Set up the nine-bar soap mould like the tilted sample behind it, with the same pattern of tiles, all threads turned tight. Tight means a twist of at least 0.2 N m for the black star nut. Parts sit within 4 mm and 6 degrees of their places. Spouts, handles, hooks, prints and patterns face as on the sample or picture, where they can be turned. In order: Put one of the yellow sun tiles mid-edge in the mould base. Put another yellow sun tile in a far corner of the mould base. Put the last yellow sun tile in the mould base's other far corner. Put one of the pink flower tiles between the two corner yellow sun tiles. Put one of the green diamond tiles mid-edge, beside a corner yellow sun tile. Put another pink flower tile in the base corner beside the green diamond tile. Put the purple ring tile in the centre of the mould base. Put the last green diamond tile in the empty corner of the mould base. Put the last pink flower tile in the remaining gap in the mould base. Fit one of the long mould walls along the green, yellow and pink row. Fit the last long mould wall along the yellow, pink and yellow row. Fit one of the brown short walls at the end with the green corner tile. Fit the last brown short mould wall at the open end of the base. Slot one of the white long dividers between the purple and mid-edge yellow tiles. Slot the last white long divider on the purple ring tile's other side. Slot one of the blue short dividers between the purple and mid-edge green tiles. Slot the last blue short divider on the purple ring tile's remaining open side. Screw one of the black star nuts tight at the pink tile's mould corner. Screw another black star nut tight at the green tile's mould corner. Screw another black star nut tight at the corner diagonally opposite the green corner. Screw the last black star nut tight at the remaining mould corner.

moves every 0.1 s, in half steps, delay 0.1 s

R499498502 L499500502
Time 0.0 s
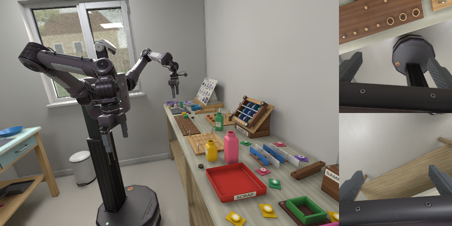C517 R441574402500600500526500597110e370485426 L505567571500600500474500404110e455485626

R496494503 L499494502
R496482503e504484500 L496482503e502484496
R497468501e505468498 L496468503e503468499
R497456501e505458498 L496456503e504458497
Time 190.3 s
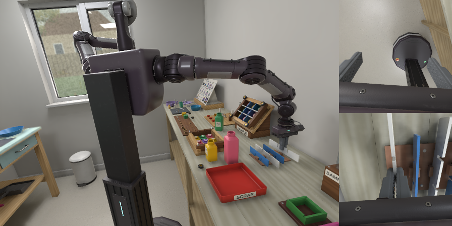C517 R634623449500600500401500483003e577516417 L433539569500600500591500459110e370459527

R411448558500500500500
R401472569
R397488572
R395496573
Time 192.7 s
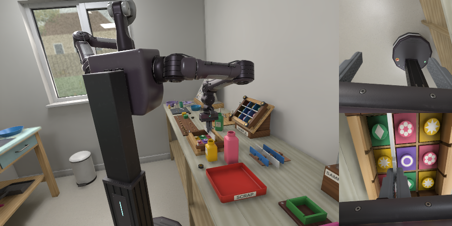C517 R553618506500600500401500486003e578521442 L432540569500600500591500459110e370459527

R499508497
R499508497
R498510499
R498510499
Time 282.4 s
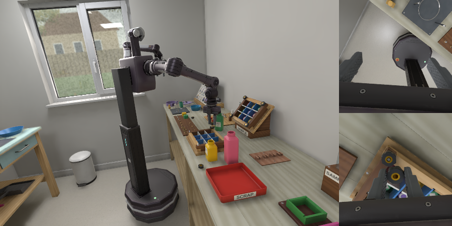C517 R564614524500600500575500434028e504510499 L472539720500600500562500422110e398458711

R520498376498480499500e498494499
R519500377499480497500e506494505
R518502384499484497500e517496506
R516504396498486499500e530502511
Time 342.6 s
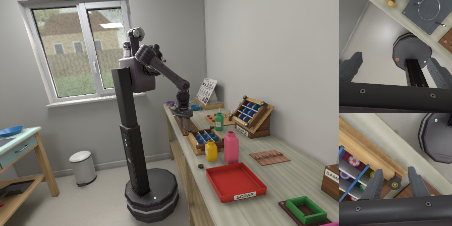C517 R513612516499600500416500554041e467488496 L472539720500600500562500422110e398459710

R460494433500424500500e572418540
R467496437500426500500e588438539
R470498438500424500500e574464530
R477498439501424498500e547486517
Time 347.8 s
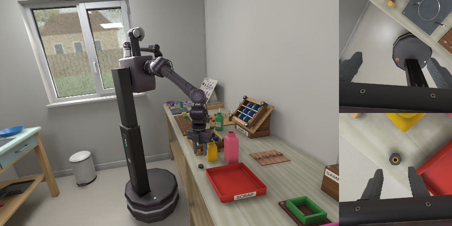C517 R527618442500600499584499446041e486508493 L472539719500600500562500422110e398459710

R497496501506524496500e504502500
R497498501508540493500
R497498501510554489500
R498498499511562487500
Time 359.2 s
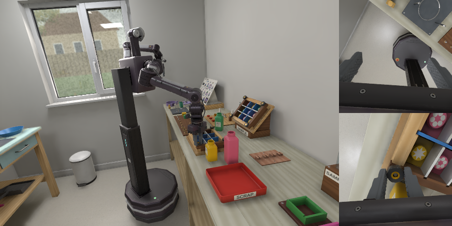C517 R530622477500600500587500550028e466520493 L472540720500600500562500422110e398459710

hold
hold
hold
hold
R497498501500500500500
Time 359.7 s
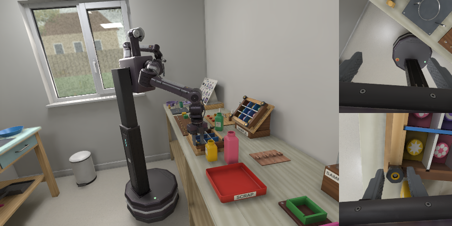C517 R530623477500600500595500532037e466521494 L472539720500600500562500422110e398459710

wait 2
R497498501500454500500
R497498501500406500500
R497498501500390500500
R497498501500390500500
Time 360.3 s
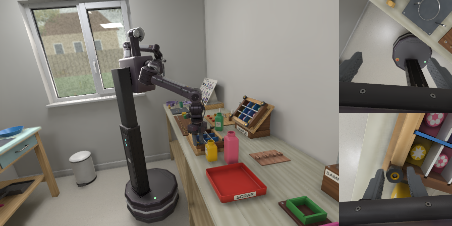C517 R530622477500600500578500562037e468517493 L472539720500600500562500422110e398459710

R497498501501390498500e519464498
R498498499501390498500
R496498498500388500500
R497498501500388500500e532464503
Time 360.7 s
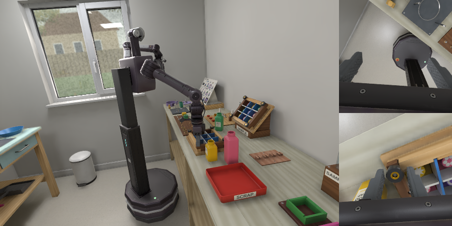C517 R530622477500600500506500600037e472508492 L472539720500600500562500422110e398459710

R497498501500390500500
R498498499500390500500
R498498499500390500500e530468506
R497498501500390500500
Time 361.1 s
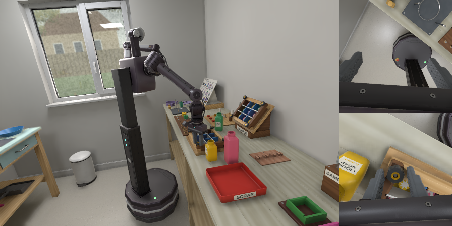C517 R530623477499600500429499571037e479500493 L472539720500600500562500422110e398459710

R497498501500390500500
R497498501500390500500e527476509
R497498501501390498500
R498498499501390498500
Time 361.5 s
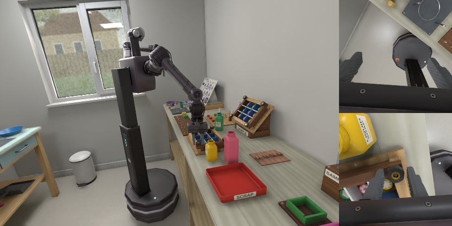C517 R530622477499600500400499495037e486494495 L472539720500600500562500422110e398459710

R496498498500388500500
R497498501500388500500
R497498501500390500500e530486513
R497498501500390500500
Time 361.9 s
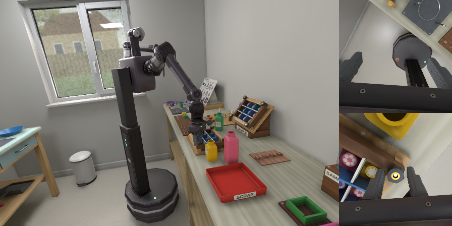C517 R530622477500600500437499422037e494489498 L472539720500600500562500422110e398459710

R498498499501390498500
R498498499500390500500
R498498499500390500500e527494513
R497498501500388500500
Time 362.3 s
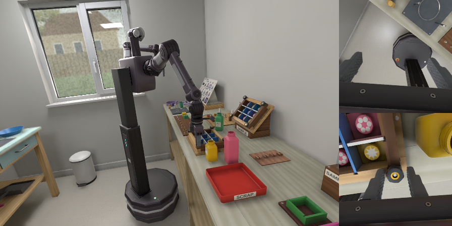C517 R530622477500600500516500401037e501486502 L472539720500600500562500422110e398459710

R497498501500388500500
R497498501500398500480
R497498501502438501500
R497498501500478500500
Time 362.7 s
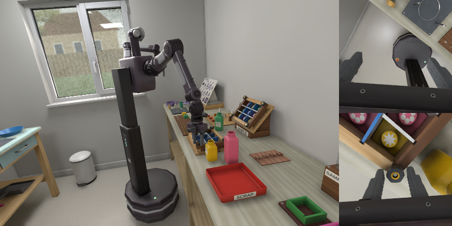C517 R530622477500600499583500444037e507484505 L472539720500600500562500422110e398459710

R498498499501496498500
hold
hold
hold
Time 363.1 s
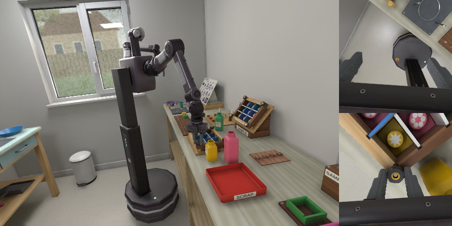C517 R530622477500600500588500453028e507485505 L472539720500600500562500422110e398459710

hold
R498498499498548499500e483504489
R498498499498594499500
R498498499498610499500
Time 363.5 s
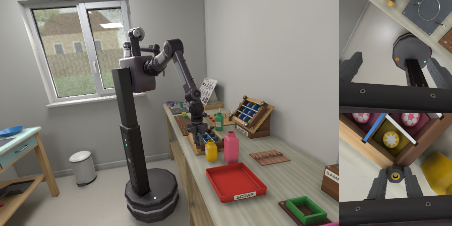C517 R530622477500600500574500433028e506485505 L472539720500600500562500422110e398459710

R496498498498610499500
R496498498498610499500e470512483
R496498498498612499500
R496498500498612499500
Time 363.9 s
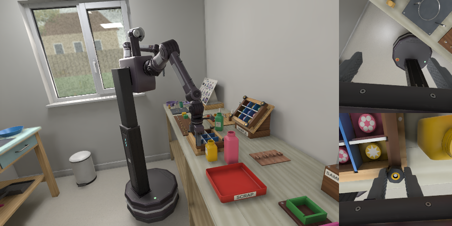C517 R530622477500600500500500400028e500486501 L472539720500600500562500422110e398459710

R496498500499610502500e470516485
R497500501499610502500
R497500501499612502500
R497500501499612502500
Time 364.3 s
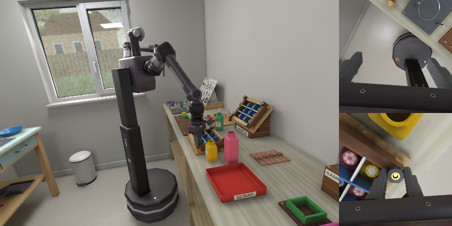C517 R530622477500600500425500434028e492489498 L472539720500600500562500422110e398459710

R497500501499610502500e469526487
R497500501499610502500
R497500501499610502500
R497500501500610500500
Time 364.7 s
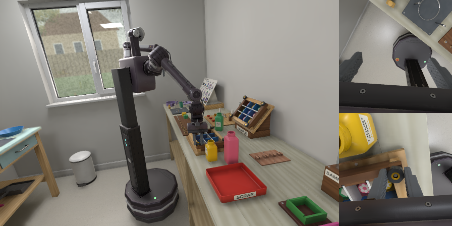C517 R530622476500600500401500512028e485494495 L472539720500600500562500422110e398459710

R499500502500610500500e469534491
R499500502500610500500
R499500502500610500500
R499500502500612500500
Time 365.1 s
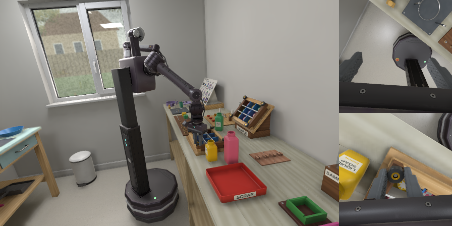C517 R530622477500600500442500582028e478501493 L472539720500600500562500422110e398459710

R499500502500612500500e470544496
R499500502500610500500
R500500500500610500500
R500500500500610500500
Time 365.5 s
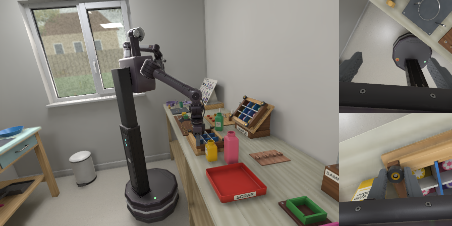C517 R530622477500600500523500597028e472509492 L472539720500600500562500422110e398459710

R500500500500604500510
R500500500500566500509
hold
hold
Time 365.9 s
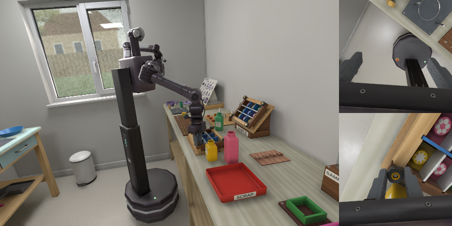C517 R530623477500600501574500567028e468516493 L472539720500600500562500422110e398459710

hold
hold
hold
hold
hold
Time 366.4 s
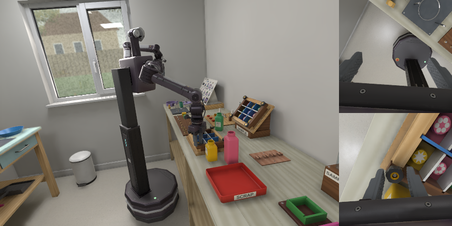C517 R530623477500600501574500567037e468516493 L472539720500600500562500422110e398459710

R497498501500454500500e507490499
R498498499500406500500
R498498499500390500500
R497498501500388500500
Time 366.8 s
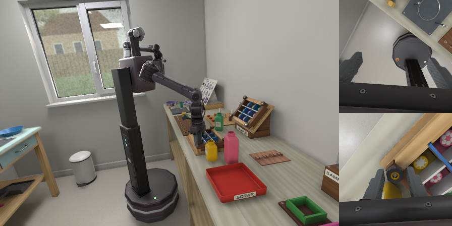C517 R530623477500600500547500588037e470513493 L472539720500600500562500422110e398459710

R496498503501388498500
R497498501501388498500e521466502
R496498500500388500500
R498498499500388500500
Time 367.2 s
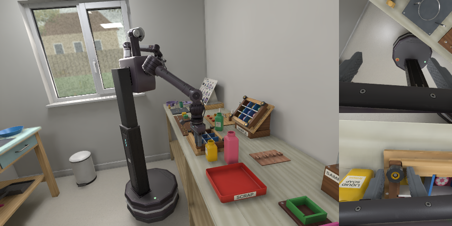C517 R530623477500600500464499593037e475504493 L472539720500600500562500422110e398459710

R498498499500388500500
R497498501500388500500e530470508
R497498501501388498500
R497498501501388498500
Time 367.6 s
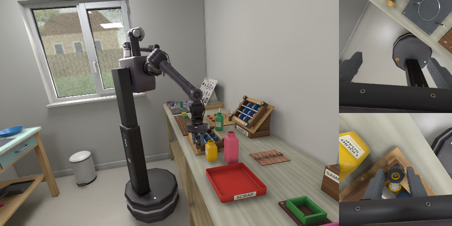C517 R530623477499600500406499535037e483497494 L472540720500600500562500422110e398459710

R498498499500388500500
R498498499500388500500e532480512
R497498501500388500500
R497498501501390498500
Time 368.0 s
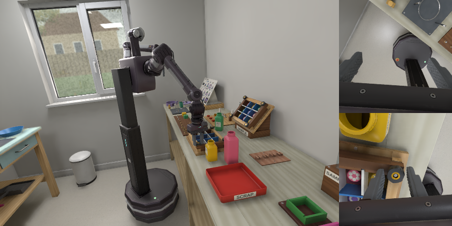C517 R530623477499600500412499452037e490491497 L472539720500600500562500422110e398459710

R497498501500388500500
R497498501500388500500e530488513
R498500499501388498500
R499498497501388498500
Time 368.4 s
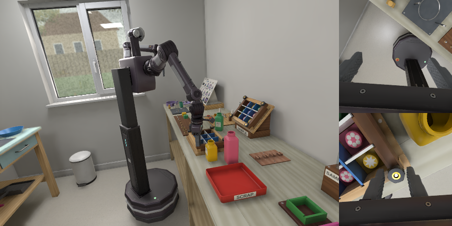C517 R530623477499600500478499402037e497487500 L472539720500600500562500422110e398459710

R497498501500388500500
R497498501500390500500e526492515
R497498501500388500500
R497498501500396500480
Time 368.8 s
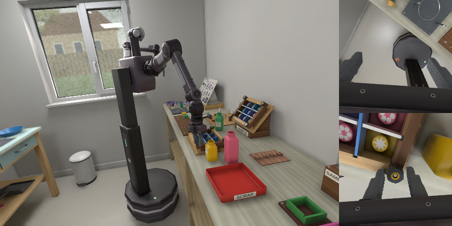C517 R530623477500600500559500419037e504485503 L472540720500600500562500422110e398459710

R496498500500436500500
hold
hold
R498498499500500500500
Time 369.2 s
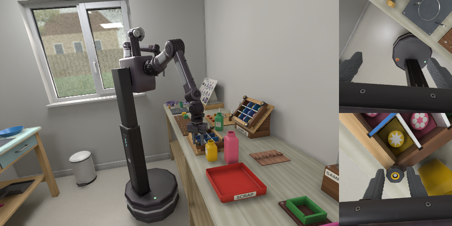C517 R530623477500600500590500457037e508485506 L472539720500600500562500422110e398459710

hold
hold
hold
R498498499500546500500e485504490
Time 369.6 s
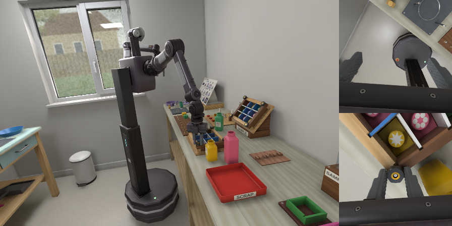C517 R530623477500600500590500457028e508485506 L472539720500600500562500422110e398459710

R498498499500594500500
R498500499500612500500
R498500499500612500500
R498500499498612499500e466508483
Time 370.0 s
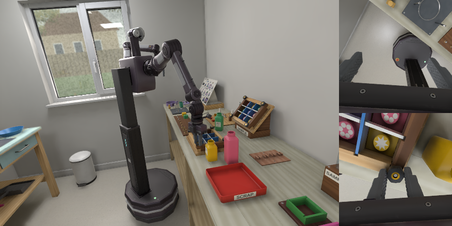C517 R530623477500600500545500411028e504485503 L472539720500600500562500422110e398459710

R498500499498612499500
R498500499498612499500
R497500501498612499500
R497500501498612499500e465516485
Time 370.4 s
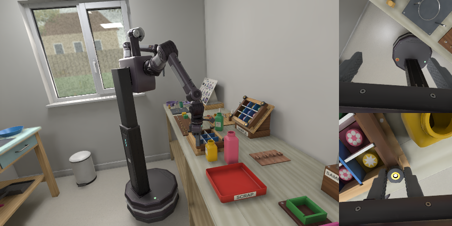C517 R530623477500600500462500407028e497488500 L472539720500600500562500422110e398459710

R497500501498612499500
R497500501498612499500
R497500501498612499500e469524487
R497500501499612502500
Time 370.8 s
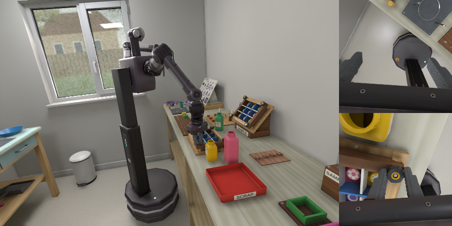C517 R530623477500600500406500467028e490491497 L472539720500600500562500422110e398459710

R497500501499612502500
R497500501500612500500e470534489
R497500501500612500500
R499500502500612500500
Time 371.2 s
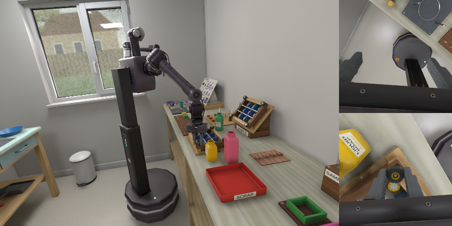C517 R530623477500600500413500549028e482497494 L472539720500600500562500422110e398459710

R499500502500612500500e470536494
R499500502500612500500
R499500502500612500500
R499500502500612500500e475540496
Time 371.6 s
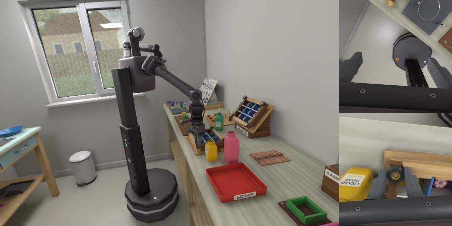C517 R530623477500600500479500598028e475505493 L472539720500600500562500422110e398459710

R499500502500612500500
R500500500500612500500
R500500500500604500510e480542504
R498500499500564500509
